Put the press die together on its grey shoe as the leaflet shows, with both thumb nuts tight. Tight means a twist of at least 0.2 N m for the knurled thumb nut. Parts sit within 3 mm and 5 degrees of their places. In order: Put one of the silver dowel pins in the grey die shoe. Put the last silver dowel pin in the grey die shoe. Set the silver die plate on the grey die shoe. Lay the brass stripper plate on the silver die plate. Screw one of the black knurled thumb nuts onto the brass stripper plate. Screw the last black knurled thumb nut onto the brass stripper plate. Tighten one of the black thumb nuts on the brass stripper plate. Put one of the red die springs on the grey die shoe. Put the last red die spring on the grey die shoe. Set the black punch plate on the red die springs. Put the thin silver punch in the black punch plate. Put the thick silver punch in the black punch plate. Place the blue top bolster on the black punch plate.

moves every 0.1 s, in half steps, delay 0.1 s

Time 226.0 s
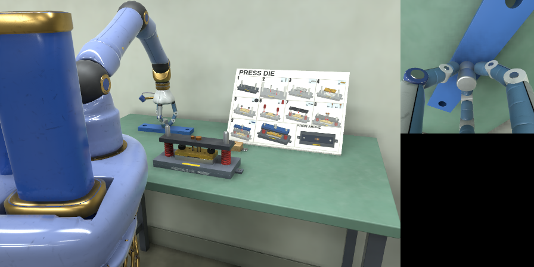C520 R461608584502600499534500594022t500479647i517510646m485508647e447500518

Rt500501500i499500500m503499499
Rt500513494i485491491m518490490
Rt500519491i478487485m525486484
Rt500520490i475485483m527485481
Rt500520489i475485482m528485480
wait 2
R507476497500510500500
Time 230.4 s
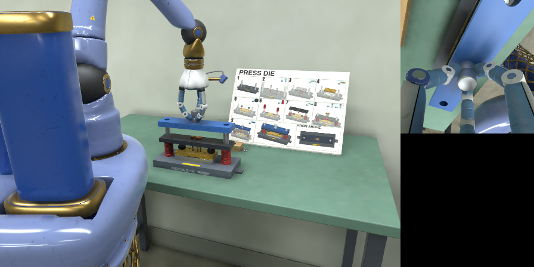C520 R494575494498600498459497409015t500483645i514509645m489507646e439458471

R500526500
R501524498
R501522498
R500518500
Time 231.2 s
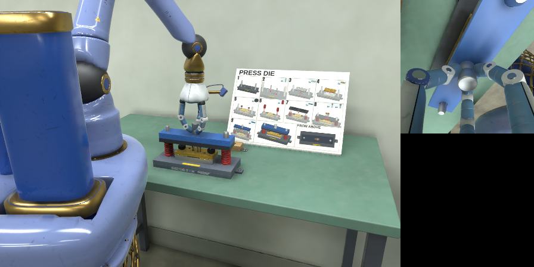C520 R494585494498600498460497409015t500483645i514509645m489507646e443461479

R500500500
hold
R500496500
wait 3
R500500500t501523487i470482477m531481473
Rt500510495i486492492m515491491
Rt500499500i500500501m500500501
Rt500499500i501501500m499501500
Rt500499500i501501500m499501500
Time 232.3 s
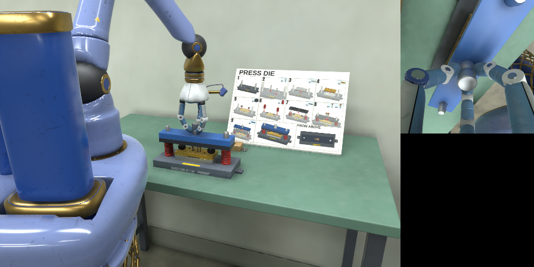C520 R494584494498600498459497409020t500480645i516510646m487508647e443461479

Rt500499499i501501499m499501499
Rt500496500i503502500m496502500
Rt500492501i506503500m490505500
hold
Rt500497501m494503500
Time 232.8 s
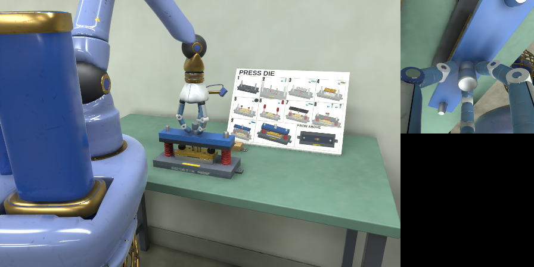C520 R494585494498600498459497409031t500475646i520512646m481511646e443461479

hold
hold
R500476500t500495500i505503500m495503500
R502450501503498499500t500489500i510505500m490506500
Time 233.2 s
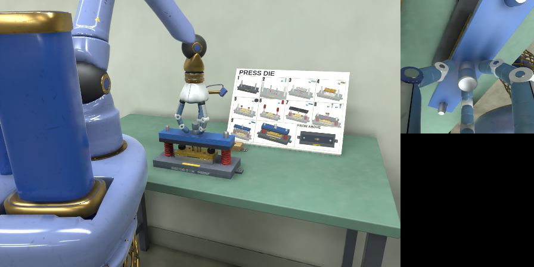C520 R494584494498600498459497409037t500473646i523514646m477513646e443461479

R515424510510492490500t500485500i514507500m487508500
R530408523519486476500
R545402536525480464500
R555406543529476454500
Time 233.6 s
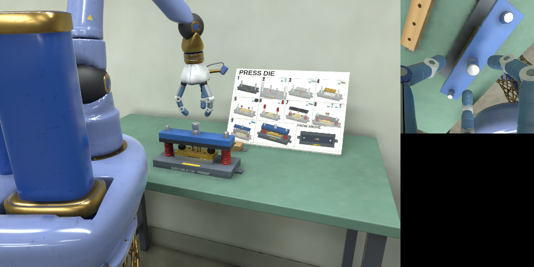C520 R498567498509599508467511406067t500458646i536520646m464521646e438455464

R561412549530476450500
R564412552529476447500
R561416549524478451500
R554426545520482458500
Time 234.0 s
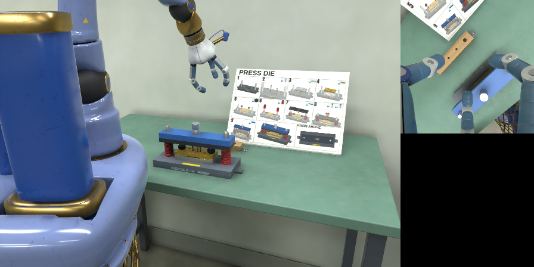C520 R513546510542584534495540408069t500457646i537521646m463522646e437453439

R542442534513490470500
R530460523507494483500
R516478511
R507492505502500497500
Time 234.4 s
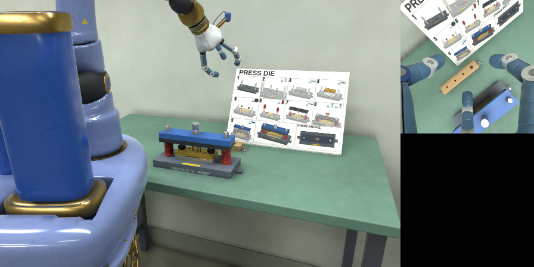C520 R520536516551575542507545411069t500457646i537521646m463522646e436453438

hold
hold
hold
hold
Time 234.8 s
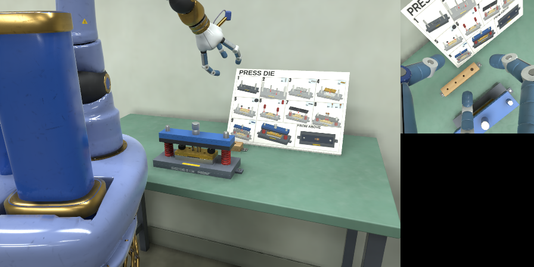C520 R520536516551575542506546411069t500457646i537521646m463522646e436453438

hold
hold
hold
hold
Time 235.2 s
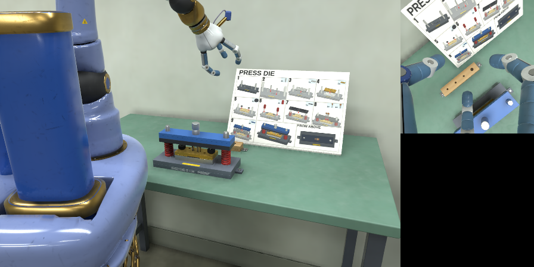C520 R520536516552575542506546411069t500457646i537521646m463522646e436453438

hold
hold
hold
hold
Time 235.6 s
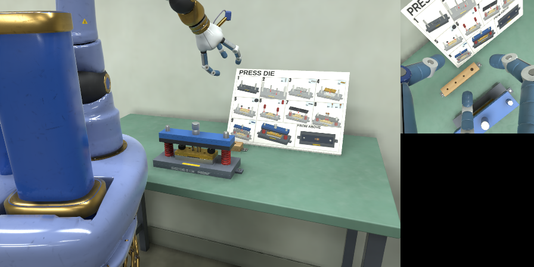C520 R520536516552575542506546411069t500457646i537521646m463522646e436453438

done
